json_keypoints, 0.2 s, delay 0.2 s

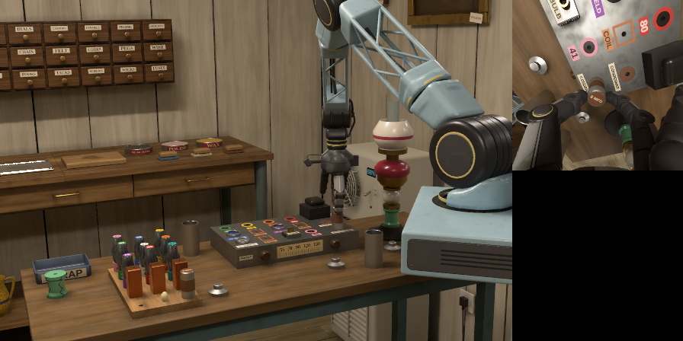R 463 -567 137, 0 0 -100, 34 -94 0, 29, tips 0 -29 176, 30 126 155, 0 23 180, -30 126 156. Base. Camera 44 1346 669, 33 -92 -21, -94 -33 -3
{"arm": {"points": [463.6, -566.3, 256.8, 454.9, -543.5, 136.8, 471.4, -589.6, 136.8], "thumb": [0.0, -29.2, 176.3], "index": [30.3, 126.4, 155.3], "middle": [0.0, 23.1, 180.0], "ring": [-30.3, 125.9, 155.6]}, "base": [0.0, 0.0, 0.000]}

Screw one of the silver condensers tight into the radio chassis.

{"arm": {"points": [462.4, -565.6, 254.9, 458.4, -548.6, 134.9, 465.4, -582.6, 134.9], "thumb": [0.0, -25.1, 174.6], "middle": [0.0, 8.1, 175.5], "ring": [-30.3, 125.4, 156.1]}}
